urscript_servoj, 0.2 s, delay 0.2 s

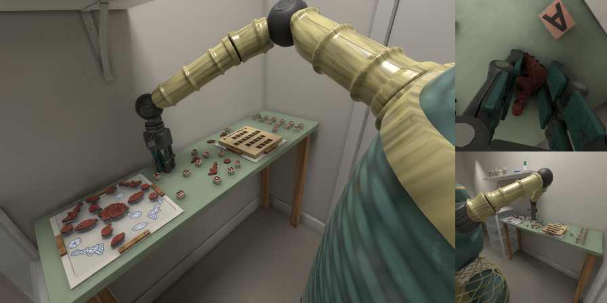R joints 115 26 50 90 -64 -64 -71, 821 -109 21, -1 0 -100, 86 51 -1, 28. Torso joints 503. Base. Camera 158 164 453, 64 -58 -51, -70 -71 -8
servoj([2.0056, 0.4492, 0.8678, 1.5662, -1.1224, -1.1137, -1.2366])
rq_move(191)
set_torso([0.503])
set_base([0.000, 0.000, 0.0000])

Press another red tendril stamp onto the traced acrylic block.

servoj([2.0521, 0.4570, 0.8884, 1.5853, -1.0978, -1.1548, -1.2386])
rq_move(252)
set_base([0.000, 0.000, 0.0002])
